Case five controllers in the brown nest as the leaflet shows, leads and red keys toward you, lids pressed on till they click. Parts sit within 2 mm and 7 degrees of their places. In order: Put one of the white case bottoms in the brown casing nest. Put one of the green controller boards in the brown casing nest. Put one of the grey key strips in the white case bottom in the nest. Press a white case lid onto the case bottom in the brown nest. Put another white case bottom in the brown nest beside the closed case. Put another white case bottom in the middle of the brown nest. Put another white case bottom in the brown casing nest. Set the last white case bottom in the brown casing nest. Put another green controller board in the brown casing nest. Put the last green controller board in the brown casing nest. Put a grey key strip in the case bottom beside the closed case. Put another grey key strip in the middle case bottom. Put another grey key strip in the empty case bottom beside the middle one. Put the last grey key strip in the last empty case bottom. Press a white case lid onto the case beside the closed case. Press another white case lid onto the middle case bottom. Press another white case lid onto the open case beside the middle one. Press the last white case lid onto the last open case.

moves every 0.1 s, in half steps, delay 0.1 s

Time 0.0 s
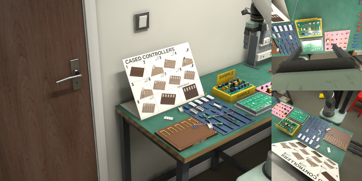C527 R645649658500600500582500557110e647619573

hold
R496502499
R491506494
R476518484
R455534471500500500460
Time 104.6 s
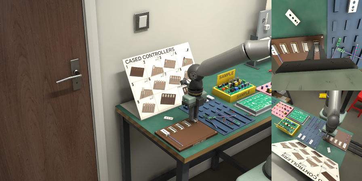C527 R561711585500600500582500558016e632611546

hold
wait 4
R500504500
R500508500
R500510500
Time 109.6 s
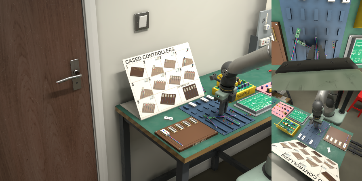C527 R598711599498599511574494567013e647608529

R500510500
hold
hold
R500500500500500500487
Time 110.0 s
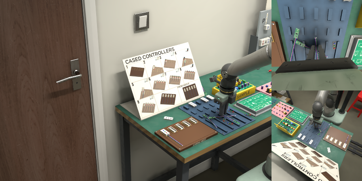C527 R598713599498599511574494566013e646608530

hold
hold
hold
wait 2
R500494500
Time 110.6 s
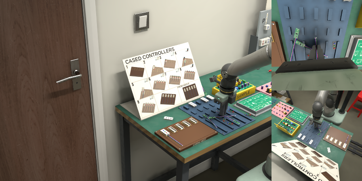C527 R598713599498599511574494566005e646608530

R500490500
R500486500
R500482500
R500484500
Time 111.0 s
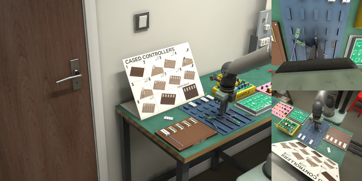C527 R598711599498599511574494566005e647608529

R500490500
hold
R500498500
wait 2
R497500497500492500500
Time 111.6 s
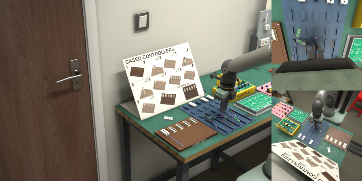C527 R598709599498599511574494566005e647608528

R489500489500482500500
R475498477500460500500
R460498465498436499500
R449498454496414499500
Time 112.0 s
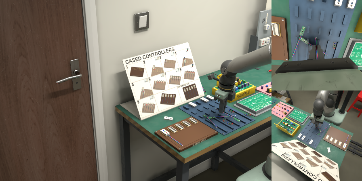C527 R595708596497599510562494578005e648608527

R442498447494402498500
R439498443497398497500
R439498443499398497500
R441498444499398497500
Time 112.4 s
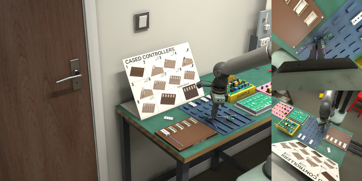C527 R583708585494600504495496600005e647608528

R441498444500398496500
R439498443500398496500
R439498443501396496500
R441498444501396496500
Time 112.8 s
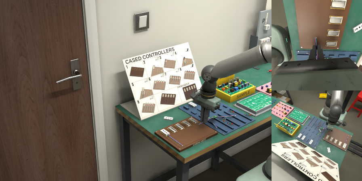C527 R571707573495600500433497574005e642608532

R439498443501398498500
R438500445503398499500
R442498447504402500500
R450500452504416500500
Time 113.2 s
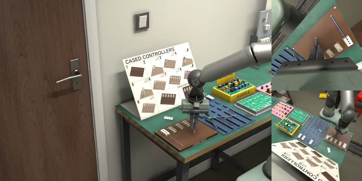C527 R556707559499600499400499493005e635610537

R459502462502432501500
R475508477500458500500
R489512489500480500500
R497512497
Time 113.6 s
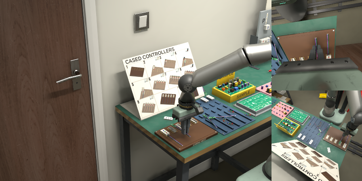C527 R547708551500600501417500445005e629611540

R500510500
hold
hold
hold
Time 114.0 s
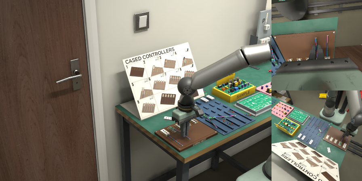C527 R547710551500600501418500442005e628611540

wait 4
R500498500501500498500
R500498500503500497500
R501502498
R501506498501500498500
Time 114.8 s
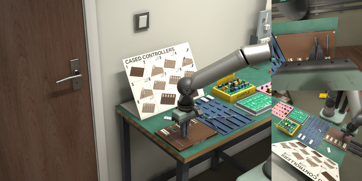C527 R547709551501600502418502442005e627611540

R500510500
R500514500
R500514500
R500512500
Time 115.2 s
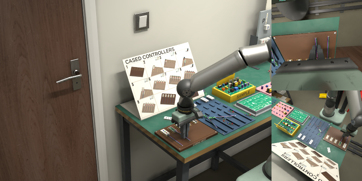C527 R547712550502600502418503442005e626612541

R500508500
R500504500
hold
hold
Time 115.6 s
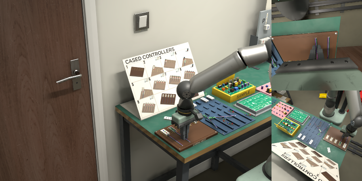C527 R547714551502600502418503442005e625612542

R500500500500500500511
hold
hold
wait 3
R500494500
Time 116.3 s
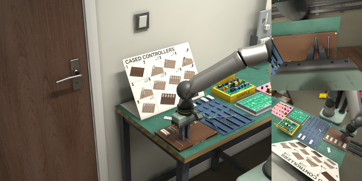C527 R547713551502600502418503442016e625612541

R500488500
R504482501500504500500
R508480507500510500500
R523486522500530500500
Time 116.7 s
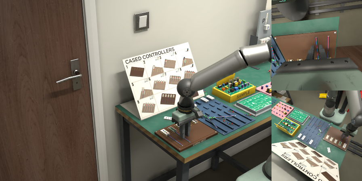C527 R547710551502600502417503444016e627612541

R541494538498554499497
R559494556497576501500
R572494567497590501500
R577492572499598502500
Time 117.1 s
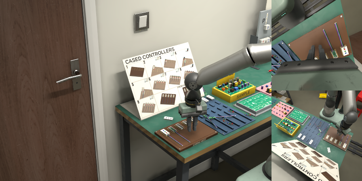C527 R558709561501600500401501488013e633610538

R577494572499600502500
R579494572499600502500
R579494572499598502500
R579492572499598502500
